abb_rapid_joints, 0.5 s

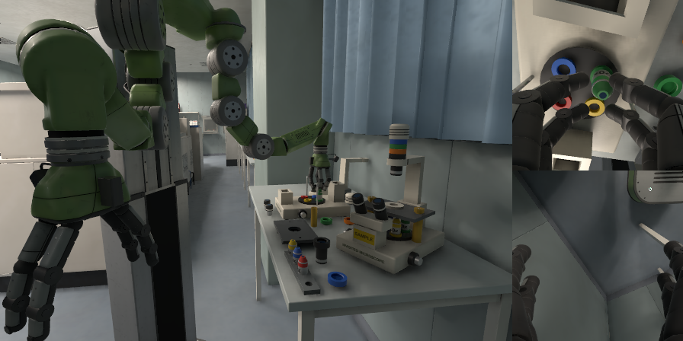R joints 59 -53 88 75 125 142 -24, 232 -446 1007, 0 0 -100, 0 100 0, 126, tips 18 -74 147, 18 74 147, -18 74 147, -18 -74 147. L joints 49 -1 32 77 126 139 -154, 347 510 918, -2 -1 -100, 62 -78 0, 19, tips 18 18 146, 18 -16 146, -18 -16 146, -18 16 146. Torso joints 821. Base. Camera 530 -649 1195, -38 91 -17, 93 38 -2
T_ROB_R: MoveAbsJ [58.7,-53.2,88.2,74.7,124.8,141.6,-23.9], vmax, fine, tool0;
T_ROB_R: g_MoveTo 126.1;
T_ROB_R: Set_thumb [18.4,-73.8,146.7];
T_ROB_R: Set_index [18.4,73.6,146.7];
T_ROB_R: Set_middle [-18.4,73.7,146.7];
T_ROB_R: Set_ring [-18.4,-73.6,146.7];
T_ROB_L: MoveAbsJ [49.3,-1.3,32.1,76.5,126.3,139.1,-154.2], vmax, fine, tool0;
T_ROB_L: g_MoveTo 18.5;
T_ROB_L: Set_thumb [18.5,18.4,146.3];
T_ROB_L: Set_index [18.4,-16.1,145.7];
T_ROB_L: Set_middle [-18.4,-16.2,146.2];
T_ROB_L: Set_ring [-18.4,16.3,145.8];
Set_torso [821.0];
Set_base [0.0,0.0,0.0];

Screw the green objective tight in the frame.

T_ROB_R: MoveAbsJ [58.7,-53.1,88.2,74.6,124.8,141.6,-23.9], vmax, fine, tool0;
T_ROB_L: MoveAbsJ [50.9,2.6,26.9,81.0,122.4,148.9,-102.4], vmax, fine, tool0;
T_ROB_L: g_MoveTo 29.7;
T_ROB_L: Set_thumb [18.2,22.5,147.0];
T_ROB_L: Set_index [18.4,-22.7,146.8];
T_ROB_L: Set_middle [-18.4,-22.9,146.9];
T_ROB_L: Set_ring [-18.4,22.8,147.2];
Set_base [0.0,-0.1,0.0];
